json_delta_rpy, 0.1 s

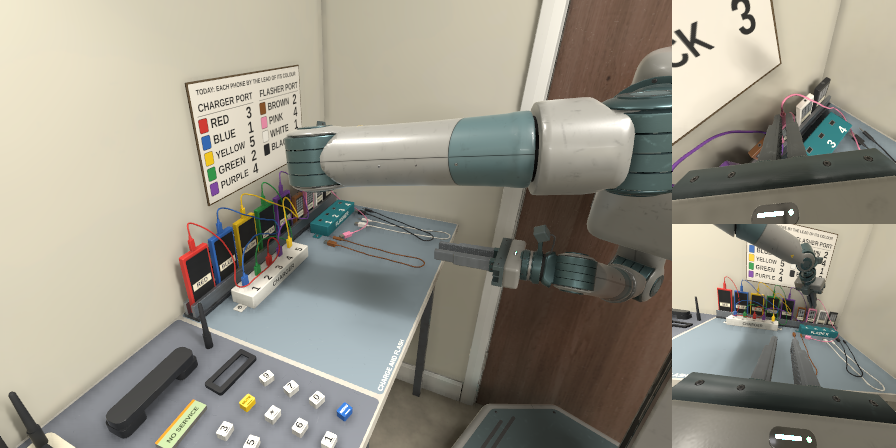R 372 133 113, 96 28 -10, 28 -96 1, 26. L 864 116 143, 70 -26 -67, -34 -94 0, 8. Base. Camera 6 815 569, 64 -61 -46, -69 -72 -1

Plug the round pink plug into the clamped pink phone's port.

{"left": {"grip": 0.21}}
